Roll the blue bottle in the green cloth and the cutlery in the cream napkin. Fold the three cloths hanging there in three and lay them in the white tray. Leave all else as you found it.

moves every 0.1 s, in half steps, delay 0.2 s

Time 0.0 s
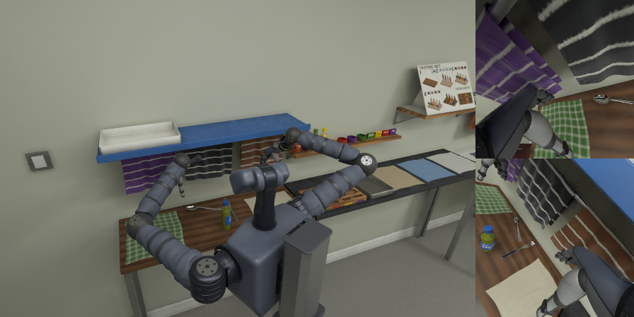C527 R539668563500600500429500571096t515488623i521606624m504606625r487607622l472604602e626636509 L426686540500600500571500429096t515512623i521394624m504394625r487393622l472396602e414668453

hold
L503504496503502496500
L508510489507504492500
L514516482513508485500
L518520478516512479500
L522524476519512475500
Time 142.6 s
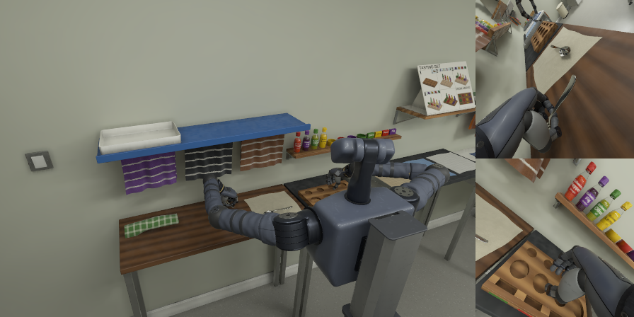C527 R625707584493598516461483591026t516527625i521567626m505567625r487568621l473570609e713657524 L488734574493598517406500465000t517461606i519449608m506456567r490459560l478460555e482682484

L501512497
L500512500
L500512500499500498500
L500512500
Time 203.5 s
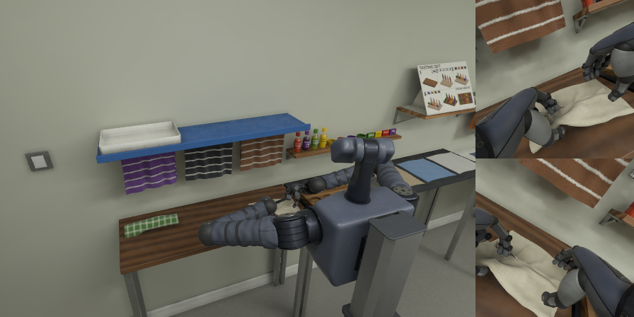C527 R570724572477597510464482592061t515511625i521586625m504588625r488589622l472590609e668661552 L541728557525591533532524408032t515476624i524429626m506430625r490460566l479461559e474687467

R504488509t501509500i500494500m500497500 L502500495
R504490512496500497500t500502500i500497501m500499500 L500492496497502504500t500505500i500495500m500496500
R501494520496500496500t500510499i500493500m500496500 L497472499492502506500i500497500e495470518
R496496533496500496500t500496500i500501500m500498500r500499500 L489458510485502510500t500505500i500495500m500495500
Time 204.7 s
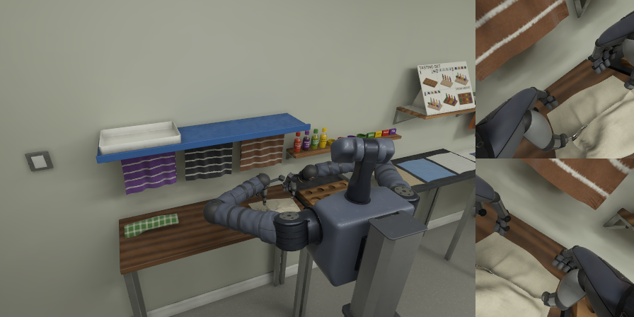C527 R568722589485599501463494593057t515511624i521583625m504583625r488584622l472585609e663656553 L530720574511599509523506403059t515490624i524416626m507417625r490460566l479461559e478673482

L495498512
hold
L499500498500500500500
hold
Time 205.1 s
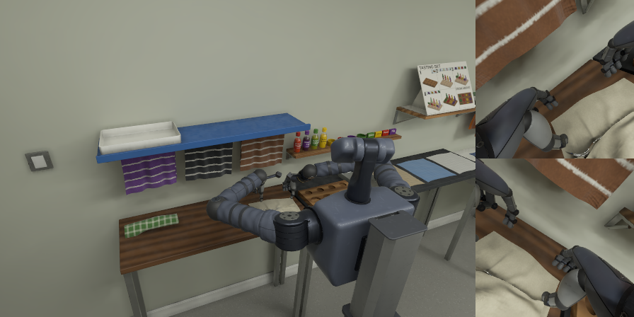C527 R568722589485599500463494593057t515511624i521583625m504583625r488584622l472585609e662656553 L527720579509599508523505403060t515490624i524416626m507416625r490460566l479461559e481673486

L500500500
R502500495 L501500493
R505500482498496496500 L503500479498502501500
R506500468497492495500 L505500464496504502500
R509500455496488493500 L507500450493506504500e480488478
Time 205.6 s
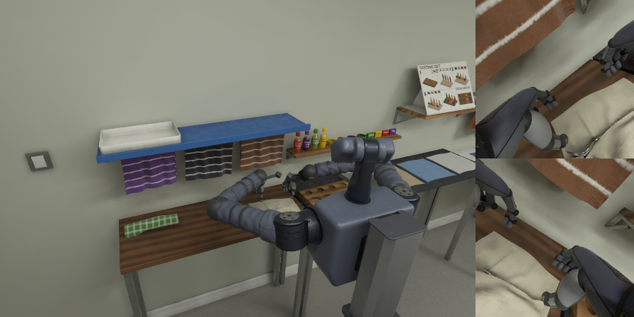C527 R568722589485599500463494593057t515511624i521583625m504583625r488584622l472585609e663656553 L527720579509599507523505403060t515490624i524416626m507416625r490460566l479461559e480673485

R511500450496486491500 L504502440490508503500
R510500448496484491500e508484498 L506502439490510503500
R509502446495482489500 L506504439490510503500m500501500
R508504445494480487500 L503508438488510504500
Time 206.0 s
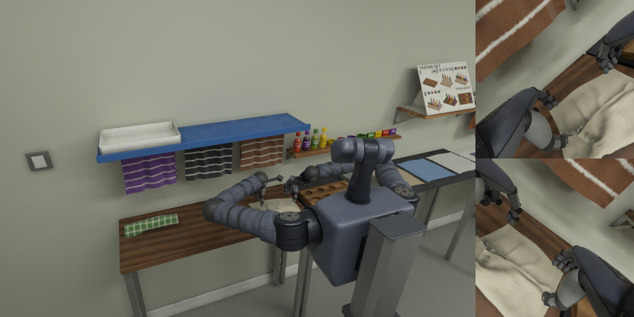C527 R570722580490599497455499589057t515511624i521583625m504583625r488584622l472585609e665655553 L528720569507600503518501402060t515490624i524416626m507416625r490460566l479461559e477671481

R506510448496478487500 L501514444487512504500
R502514454494478487500 L497518453487512504500t500499500
R499524462495484489500 L496530464490510503500
R497540472e486514503 L496548478
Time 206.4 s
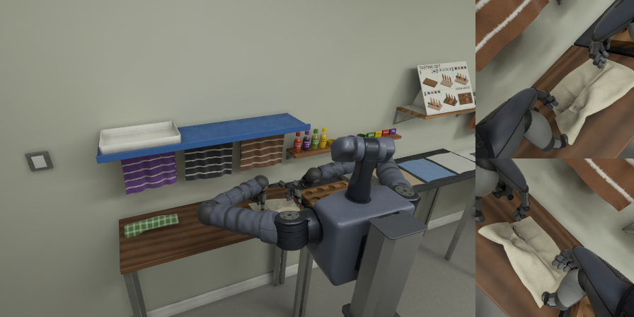C527 R572724568500600493443506582057t515511624i521583625m504583625r488584622l472585609e665652553 L529722555504600494510494401059t515490624i524416626m507417625r490460566l479461559e473670475

R498546483e487520502 L494550487e497520490
R496534493 L496538493
R498520496 L499522498
hold
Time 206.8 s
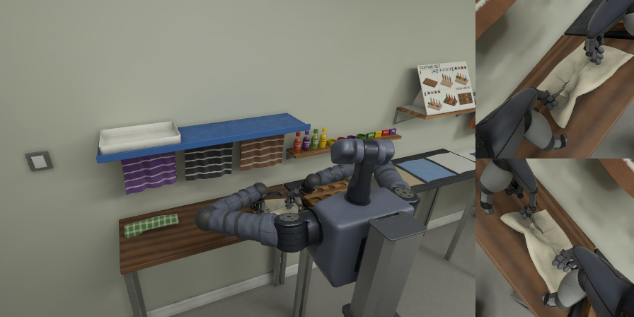C527 R572730562506599491438511577057t515511624i521583625m504583625r488584622l472585609e662655553 L528730549503599490506490401059t515490624i524416626m507417625r490460566l479461559e471673471

Lm500498500
Lm500497501
hold
hold
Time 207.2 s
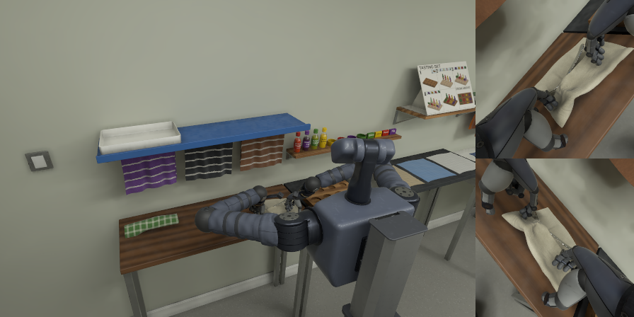C527 R572734561505599490438511577056t515511624i521583625m504582625r488584622l472585609e662657553 L527733549503599490506490401058t515490624i524416626m506418625r490460566l479461559e471674471

R499500503500498500500 Li500501500m500496501
R498500501
R502500495 L500504500498500501500
R506500486 L500504500496500502500
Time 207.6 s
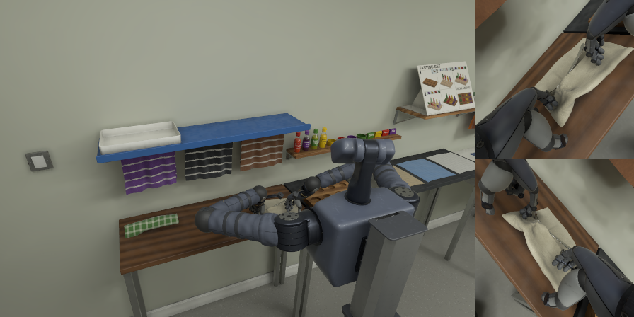C527 R572734561505599490437511577056t515511624i521583625m504582625r488584622l472585609e662657553 L527733549503600490506490401058t515490624i524416626m506418625r490460566l479461559e471674471

R509500482 L497504499m500496501
R508500480501498502500 L496506496
R508500480 L493506495
R508500480 L492504493
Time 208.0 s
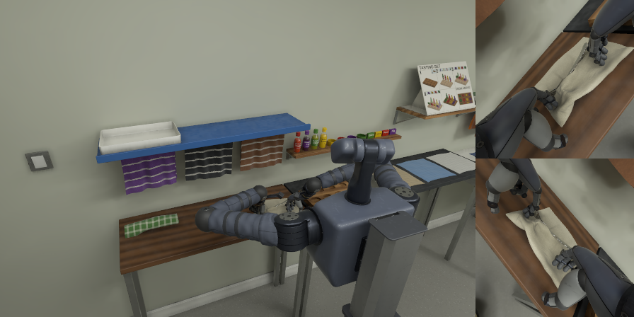C527 R573734559505599491437511577056t515511624i521583625m504582625r488584622l472585609e663657553 L527733549502599490506490401058t515490624i524417625m506417625r490460566l479461559e471674471

R508502480 L495506489
R506502481 L498506487m499499500
R507500479 L502506486m499500500
R507500479e500492500 L504508485m499501500
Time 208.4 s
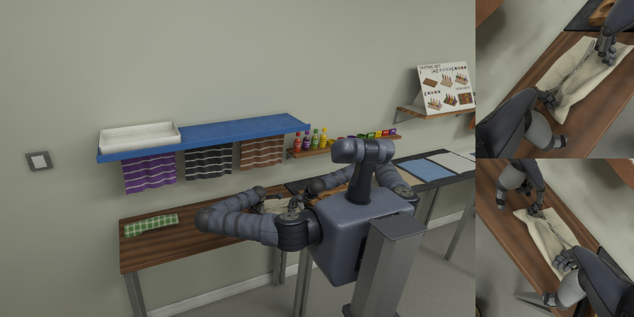C527 R575734555505600491436510576056t515511624i521583625m504582625r488584622l472585609e665658553 L526733548502599490506490401060t515490624i524416625m507414626r490460566l479461559e470674470

R508500480e500492500 L506508481
R506500481e502500499 L508508476m500502500
R508502480 L509508473
R508500480 L512508474m500502500
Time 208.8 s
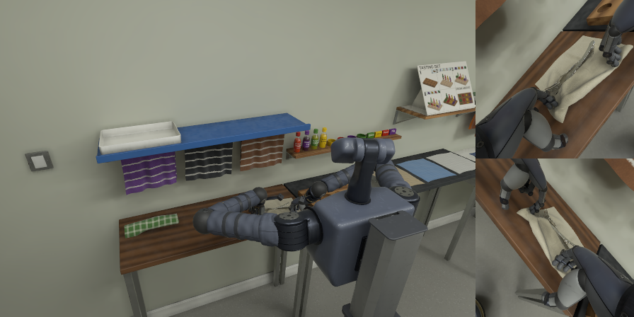C527 R576734550505600491436510576056t515511624i521583625m504582625r488584622l472585609e665657553 L527733545502600490506490401060t515490624i523416625m506414625r490460566l479461559e470674468

R508500480 L512508474
R508500480 L512506474
R508500480 L510508475m500501501
R509500482 L512508474i501502500
